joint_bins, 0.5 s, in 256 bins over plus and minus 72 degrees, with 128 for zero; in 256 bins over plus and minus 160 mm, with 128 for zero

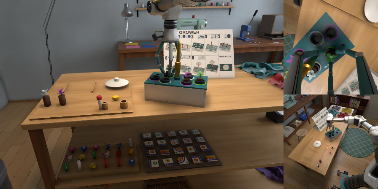R joints 62 56 -71 71 77 -80 21, 601 -528 112, 0 0 -100, 99 -13 0, 43, tips 0 -30 199, 23 13 199, -24 13 199. Torso joints 507. Base. Camera -301 -303 408, 91 -9 -41, -11 -99 -2

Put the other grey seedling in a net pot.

135 132 126 134 131 122 129 68 128 130 129 129 129 129 128 129 129 128 128 128 128
